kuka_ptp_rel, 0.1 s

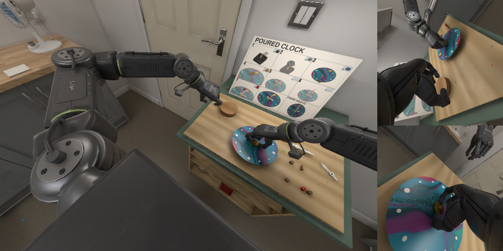R joints 97 34 -115 101 112 -35 -33, 477 -28 40, 0 0 -100, 9 100 0, 11, tips 14 22 91, 19 55 92, 5 37 53, -9 34 48, -18 34 44. L joints 97 69 -101 115 104 -43 -47, 493 204 121, 33 0 -95, -17 98 -6, 18, tips 14 -18 90, 14 -61 91, 5 -37 62, -8 -34 55, -18 -33 50. Torso joints 682. Base. Camera 113 45 503, 48 35 -80, 59 -81 0

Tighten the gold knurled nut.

R: PTP_REL {A1 3.22, A2 -1.38, A3 -4.16, A4 1.53, A5 -4.82, A6 3.85, A7 10.30}
R: GRIP(0.0)
L: PTP_REL {A1 0.00, A2 -0.05, A3 0.01, A4 -0.07, A5 0.04, A6 -0.02, A7 -0.03}
L: GRIP(18.0)
